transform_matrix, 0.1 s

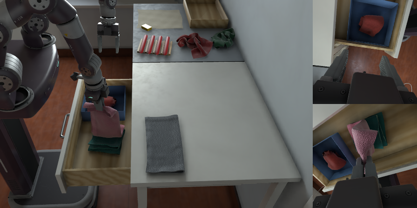R 332 -97 223, 4 13 -99, -30 -94 -14, 8. L 347 244 273, -5 -28 -96, -100 3 4, 69. Base. Camera 493 -956 1015, 5 74 -67, 100 -5 2
right matrix: 0.954 -0.297 0.036 0.332 -0.299 -0.945 0.134 -0.097 -0.005 -0.138 -0.990 0.223; gripper: 0.008
left matrix: -0.013 -0.999 -0.048 0.347 -0.961 0.026 -0.275 0.244 0.276 0.043 -0.960 0.273; gripper: 0.069
base: 0.000 0.000 0.000

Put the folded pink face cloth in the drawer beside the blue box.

right matrix: 0.962 -0.272 0.033 0.329 -0.274 -0.954 0.125 -0.111 -0.002 -0.129 -0.992 0.210; gripper: 0.004
left matrix: -0.013 -0.999 -0.049 0.347 -0.961 0.026 -0.274 0.245 0.275 0.043 -0.960 0.273
